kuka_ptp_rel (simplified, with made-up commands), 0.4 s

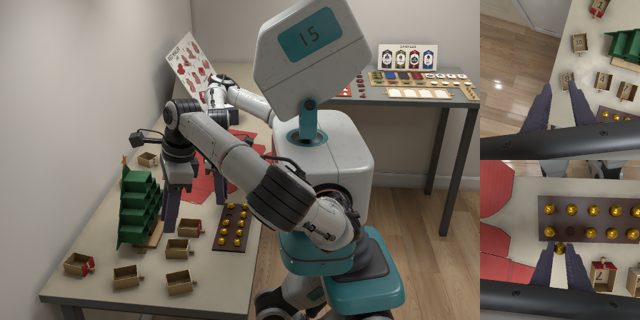R joints 100 44 -83 135 105 -95 -71, 291 -142 858, 0 0 -100, 29 96 0, 20. L joints 149 40 -115 109 -56 88 -106, 403 182 1028, 22 3 -98, 24 -97 3, 31. Torso joints 217. Base. Camera 255 989 1649, -2 -86 -50, -100 4 -3

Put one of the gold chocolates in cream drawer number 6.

R: PTP_REL {A1 0.56, A2 11.98, A3 1.09, A4 -5.61, A5 0.43, A6 -4.28, A7 -0.89}
R: GRIP(18.5)
L: PTP_REL {A1 -1.13, A2 -6.82, A3 -1.25, A4 5.01, A5 3.11, A6 -6.82, A7 24.14}
